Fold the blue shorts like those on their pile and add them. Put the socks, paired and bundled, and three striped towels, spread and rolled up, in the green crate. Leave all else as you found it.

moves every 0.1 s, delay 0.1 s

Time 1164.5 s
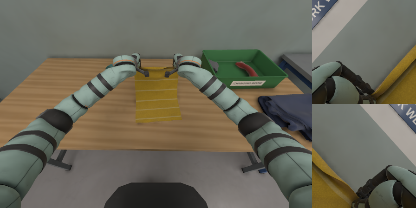C552 R524592387497588548495452588000t514531605i519543606m504545605e578585295 L476592387503588548495548412000t513470606i519458605m502459606e419582297 E500543

hold
R500491500502500500500 L500492500502500500500
R500483501505500500500 L500484501505500500500
R500476502507500501500 L499476501508500499500
R501470503509500501500 L499471502509501499500
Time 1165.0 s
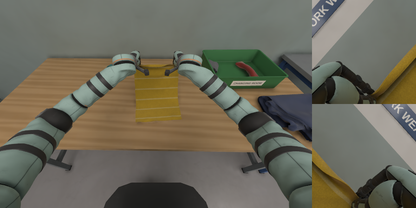C552 R524588387497585552495448585000t514531605i519543606m504545605e578584295 L475587388503585552495552415000t513470606i519458605m502459606e419582297 E500543

R500468503510500501500 L500469503510501499500i496518491e498490504
R500468503510499501500 L500469503510500499500
R500469504510499500500 L500469503510500499500
R500469504510500500500e501489505 L500469504510501500500
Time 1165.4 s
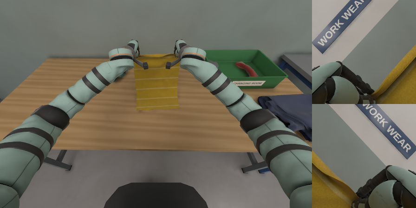C552 R524574390496577564495436577000t514531605i519543606m504545605e579582297 L475574390505577564495564423000t513470606i519458605m502459606e418579298 E500543

R500468504509500501500 L500469504509501500500
R501468504508500501500 L500469504508500499500
R501468505508500500500 L500468504508500499500
R500470505508500500500 L500469504508500499500e502487505
